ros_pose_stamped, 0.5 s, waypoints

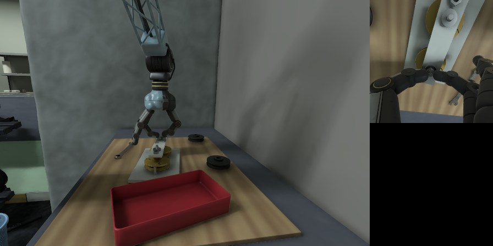R 644 286 104, 0 0 -100, -99 -11 0, 8, tips 0 -18 158, 30 94 176, 0 13 161, -30 95 177. Camera 629 -373 299, 16 96 -21, 99 -16 2
pose: {position: {x: 0.6444, y: 0.2863, z: 0.1036}, orientation: {x: 0.745, y: -0.668, z: 0.000, w: 0.001}}
gripper: {position: 0.0080}
thumb: {thumb_x: 0.0000, thumb_y: -0.0180, thumb_z: 0.1584}
index: {index_x: 0.0303, index_y: 0.0941, index_z: 0.1762}
middle: {middle_x: 0.0000, middle_y: 0.0133, middle_z: 0.1611}
ring: {ring_x: -0.0303, ring_y: 0.0946, ring_z: 0.1766}

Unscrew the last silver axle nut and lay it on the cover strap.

pose: {position: {x: 0.6458, y: 0.2852, z: 0.1036}, orientation: {x: 0.857, y: -0.515, z: 0.000, w: 0.001}}
gripper: {position: 0.0099}
thumb: {thumb_x: 0.0000, thumb_y: -0.0190, thumb_z: 0.1584}
index: {index_x: 0.0303, index_y: 0.0941, index_z: 0.1761}
middle: {middle_x: 0.0000, middle_y: 0.0143, middle_z: 0.1612}
ring: {ring_x: -0.0303, ring_y: 0.0945, ring_z: 0.1767}
